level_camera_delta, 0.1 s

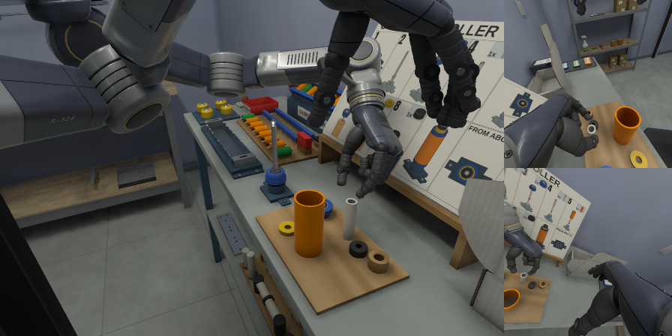R 115 105 291, 0 100 0, 100 0 -1, 96, tips 15 -12 123, 21 106 124, 4 106 125, -13 107 122, -28 104 102. L 152 293 457, -42 88 -21, -45 0 89, 17, tips 15 -24 124, 15 -70 125, 6 -43 74, -10 -40 66, -22 -39 60. Base. Camera 412, -3 48 88, 100 7 0

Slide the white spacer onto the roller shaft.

R500500501 L502501493499499499501t500501500i500500500m500500499r500500500l500500500 B500500500
